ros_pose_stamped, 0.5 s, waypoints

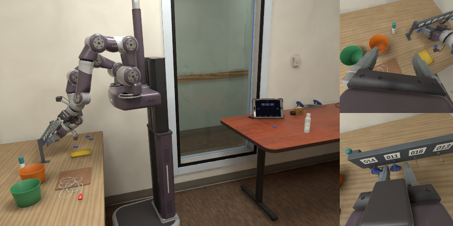R 538 -154 148, 84 -11 -54, -12 -99 1, 41. L 441 156 319, 59 -41 -70, -61 -79 -4, 94. Base. Camera 322 1496 710, -33 -90 -27, -93 36 -5
right_pose: {position: {x: 0.5384, y: -0.1544, z: 0.1481}, orientation: {x: 0.875, y: -0.049, z: 0.480, w: 0.035}}
right_gripper: {position: 0.0410}
left_pose: {position: {x: 0.4412, y: 0.1560, z: 0.3189}, orientation: {x: 0.869, y: -0.306, z: 0.374, w: 0.107}}
left_gripper: {position: 0.0940}
base: {forward: 0.0000, left: 0.0000, turn_left: 0.000}

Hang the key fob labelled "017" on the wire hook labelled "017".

right_pose: {position: {x: 0.5384, y: -0.1544, z: 0.1482}, orientation: {x: 0.875, y: -0.049, z: 0.480, w: 0.035}}
right_gripper: {position: 0.0370}
left_pose: {position: {x: 0.4414, y: 0.1560, z: 0.3188}, orientation: {x: 0.869, y: -0.306, z: 0.374, w: 0.107}}
base: {forward: 0.0001, left: -0.0002, turn_left: 0.000}
